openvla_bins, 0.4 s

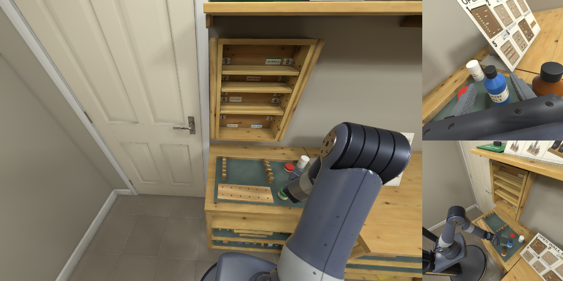R 488 176 701, 73 -11 68, 63 50 -59, 67. Base. Camera 1563, 0 -76 -65

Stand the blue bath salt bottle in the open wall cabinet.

150 138 160 128 127 127 155 128 128 128
